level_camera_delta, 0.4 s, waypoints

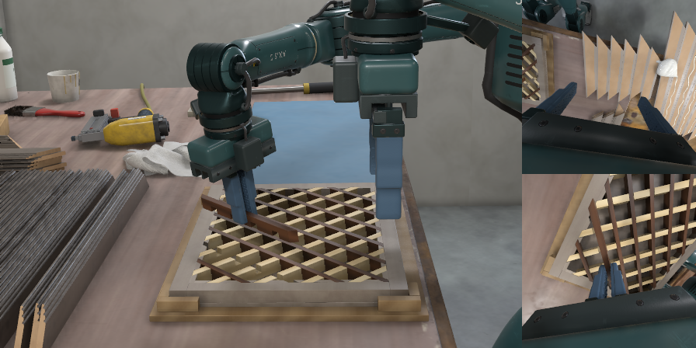R -39 410 1119, 12 99 12, 75 -17 64, 8. L 102 250 748, 0 100 1, -8 1 -100, 110. Base. Camera 516, -1 30 95, 100 4 0

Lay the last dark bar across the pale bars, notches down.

R500500501500500500492 L500499501500500500500 B500508500
